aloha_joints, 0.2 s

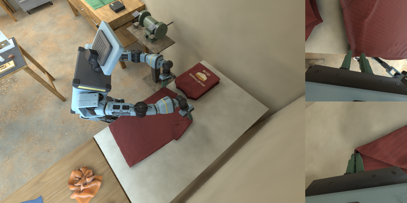R joints 112 14 -86 29 -128 68 -94, 785 -344 32, 40 -41 -82, -86 -49 -17, 2. L joints 109 2 -70 45 90 -92 -18, 613 -4 58, -21 -33 -92, -82 -45 35, 25. Torso joints 357. Base. Camera 499 -787 1215, -1 48 -88, 99 -12 -7
[1.904, 0.040, -1.215, 0.785, 1.576, -1.612, -0.317, 0.23, 1.954, 0.251, -1.500, 0.505, -2.238, 1.190, -1.637, 0.02, 0.357, 0.000, 0.000, 0.000]

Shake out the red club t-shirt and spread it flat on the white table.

[1.958, 0.084, -1.222, 0.907, 1.554, -1.632, -0.221, 0.35, 1.952, 0.253, -1.500, 0.508, -2.238, 1.188, -1.634, 0.00, 0.357, 0.000, 0.000, 0.000]
